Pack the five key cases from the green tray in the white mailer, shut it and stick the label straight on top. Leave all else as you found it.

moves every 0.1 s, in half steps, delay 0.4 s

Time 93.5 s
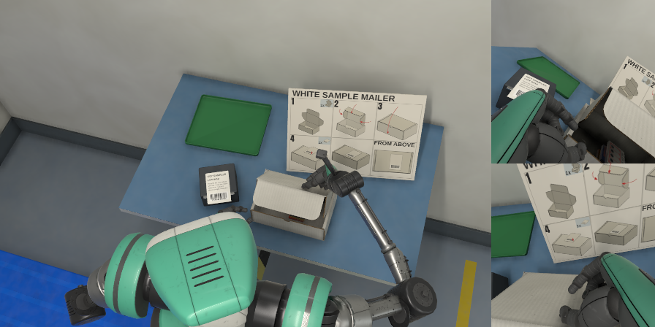C558 R504880464429570506544537582009t515530624i515565626m507543574r490540566l479539560e560855363 L457895444584537541541507409009t515470624i515435625m507457573r490459564l478461558e348874375

L560456534479498518500e605544553
L544472535477496517500e595530549
L527490530482496513500
L517508523489498509500
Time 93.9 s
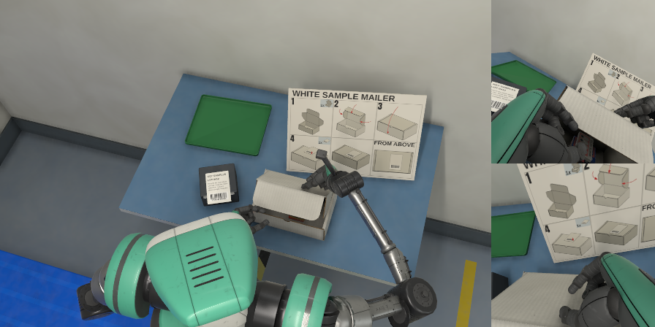C558 R504880464429570506544537582009t515529625i515565626m507543574r490540566l479539560e560855363 L471883438585542532530512405009t515470624i515436625m507457574r490460566l478461559e356880380

L509516514
Rt499499501 L504520510
R500500497 L499524504
R499502496501500499500 L499530501
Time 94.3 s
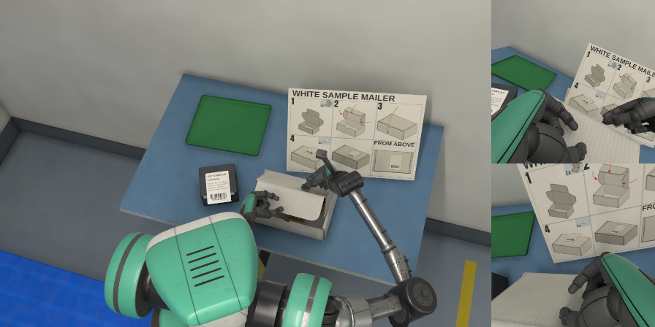C558 R504880464429570506544537582010t515528624i515565626m507543574r490540566l479539560e560855363 L481877445579555527532501405009t515470624i515436625m507457574r490460566l479461559e375887389

R497504492504500499500t499499500 L500536500
R496506490504500499500 L501540501e489498494
R496508487506500497500 L501540504e492498497
R496512487506500497500t499499500 L501540507e493498496
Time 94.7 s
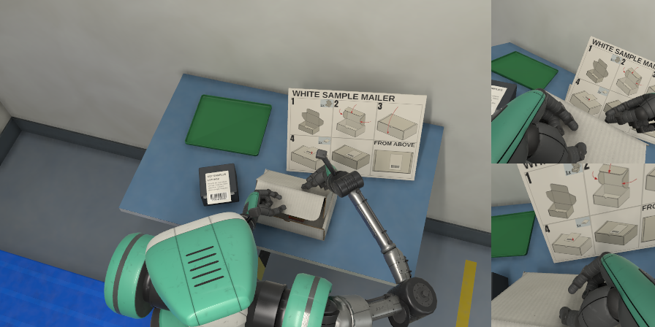C558 R504880464429570506544537582010t515529625i515565626m507543574r490540566l479539560e560855363 L482881447578557526532500405009t515470624i515436625m507457574r490460566l479461559e376887390

R494514483508500497500 L501540504i499497501e496500493
R494518480511500497500 L501540501e494500492
R491522477513500496500 L499538496i499495501e493500490
R490526476514500494500t499499500 L497534492i499495501e493498487
